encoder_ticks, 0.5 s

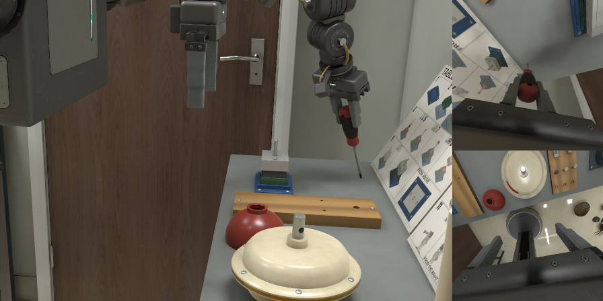R joints 123 22 -93 135 -74 28 -154, 363 -133 294, 0 0 -100, 0 -100 0, 110. L joints 107 29 -123 93 -75 -11 22, 620 351 155, 29 34 -89, -77 64 0, 32. Torso joints 752. Base. Camera 475 -918 444, -9 95 -29, 99 11 4
3447,2303,986,3583,1206,2365,291,110,3271,2375,645,3102,1199,1926,2302,32,752,0,0,2048

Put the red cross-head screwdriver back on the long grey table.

3447,2303,986,3584,1206,2365,291,110,3185,2397,695,3092,1265,2046,2274,27,752,0,0,2048
